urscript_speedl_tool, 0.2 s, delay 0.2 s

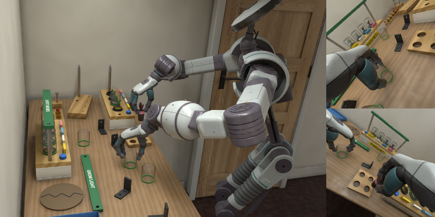R -44 714 1631, 0 100 -1, -93 0 -36, 27, tips 21 33 152, 33 81 154, 9 81 155. L -67 816 1353, 0 100 0, 97 0 -23, 50, tips 21 -23 153, 33 -94 154, 9 -93 154. Base. Camera 1732, 4 39 92, 100 -9 0

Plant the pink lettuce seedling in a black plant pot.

speedl(in_tool([-0.199, 0.043, -0.124, 0.01, -0.03, 0.41]), a=5) # right
rq_move(201) # right
set_thumb([0.000, 0.000, 0.000]) # right
set_index([0.000, 0.000, 0.000]) # right
set_middle([0.000, 0.000, 0.000]) # right
speedl(in_tool([0.000, 0.000, 0.000, 0.00, 0.00, 0.00]), a=5) # left
rq_move(180) # left
set_thumb([0.000, 0.000, 0.000]) # left
set_index([0.000, 0.000, 0.000]) # left
set_middle([0.000, 0.000, 0.000]) # left
set_base([0.000, 0.000, 0.00])
